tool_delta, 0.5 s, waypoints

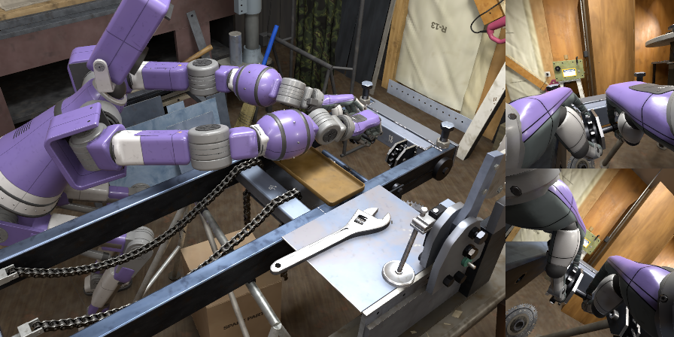R 317 779 1139, 45 86 26, 72 -51 46, 5, tips 14 33 124, 15 60 126, 6 45 63, -10 38 59. L 286 768 1183, 56 79 -25, -76 36 -55, 35, tips 13 -11 124, 15 -79 125, 6 -45 63, -10 -43 56. Base. Camera 1555, -1 61 79, 100 1 0

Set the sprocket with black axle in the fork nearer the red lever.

R507500500500500500495t503516495i503483494m500500500r500500500 L500499499500500500485t502480498i502518497m500500500r500500500 B500500500
